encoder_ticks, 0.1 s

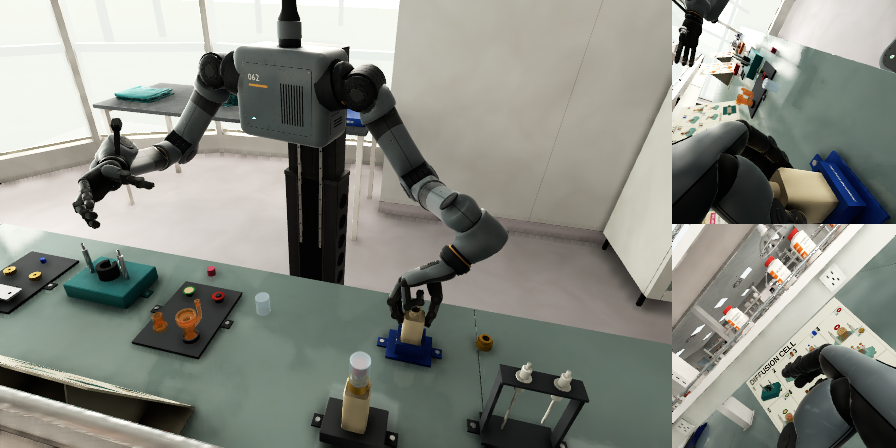R joints 7 33 -8 104 -96 33 -140, 582 -87 305, 19 97 -13, 98 -20 -6, 96, tips 17 -13 122, 29 106 124, 6 107 125, -18 107 121. L joints -9 34 32 102 76 -93 -102, 424 497 91, 40 8 -91, -18 98 1, 37, tips 17 -19 124, 26 -72 125, 6 -72 125, -14 -43 56. Torso joints 762. Camera 1027 576 669, -78 -34 -52, -41 91 3
2129,2421,1954,3234,954,2420,460,96,17,-13,122,29,106,124,6,107,125,-18,107,121,1946,2432,2414,3205,2916,988,888,37,17,-19,124,26,-72,125,6,-72,125,-14,-43,56,762

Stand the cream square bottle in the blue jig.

2129,2420,1954,3234,954,2420,460,96,17,-13,122,29,106,124,6,107,125,-18,107,121,1947,2432,2413,3203,2915,990,886,22,17,-24,123,26,-69,124,6,-69,124,-13,-43,56,762
